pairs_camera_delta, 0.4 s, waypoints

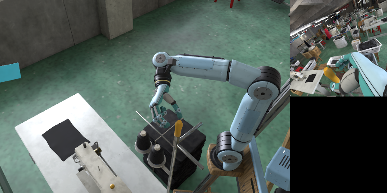R 99 84 914, 55 82 -16, -79 46 -41, 46, tips 15 16 125, 24 77 126, 6 77 125, -10 40 66, -21 39 59. Camera 1556, 0 -67 -74

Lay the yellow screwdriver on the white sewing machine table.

position x=+18 y=+26 z=-6 rotation rx=+0.2 ry=-0.1 rz=+0.0 grip=-7 thumb thumb_x=+0 thumb_y=+5 thumb_z=-1 index index_x=+0 index_y=-2 index_z=-1 middle middle_x=+0 middle_y=-2 middle_z=+0 ring ring_x=+0 ring_y=+0 ring_z=+0 little little_x=+0 little_y=+0 little_z=+1
